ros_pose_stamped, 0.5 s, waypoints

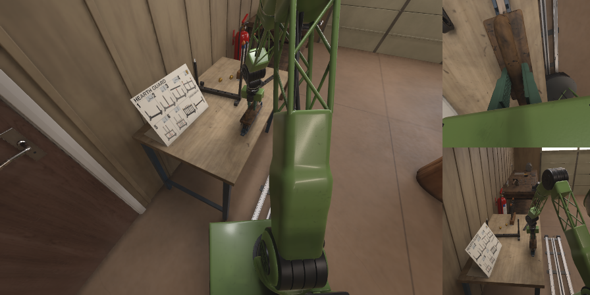R 792 -35 855, 8 -13 -99, -51 -86 7, 21. Base. Camera 15 191 1488, 62 -4 -78, -6 -100 0
pose: {position: {x: 0.7923, y: -0.0351, z: 0.8553}, orientation: {x: 0.962, y: -0.262, z: 0.056, w: 0.050}}
gripper: {position: 0.0212}
base: {forward: 0.0000, left: 0.0000, turn_left: 0.000}

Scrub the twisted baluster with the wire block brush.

pose: {position: {x: 0.8424, y: -0.0654, z: 0.8512}, orientation: {x: 0.962, y: -0.262, z: 0.052, w: 0.050}}
gripper: {position: 0.0005}
base: {forward: 0.0002, left: -0.0001, turn_left: 0.000}
